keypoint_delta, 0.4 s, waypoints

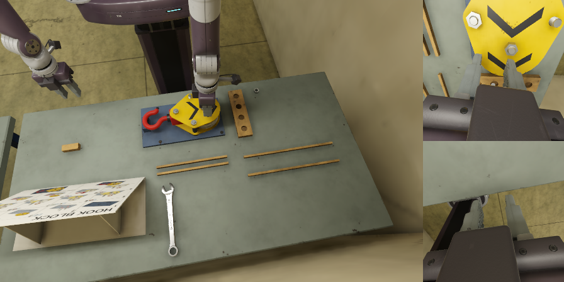R -490 670 473, 0 100 1, -99 0 -15, 35. L -16 689 423, 0 100 -1, 0 1 100, 35. Base. Camera 816, 0 92 40, 100 0 0

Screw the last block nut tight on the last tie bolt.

R500500500 L546510534466501488536501513 B500500500
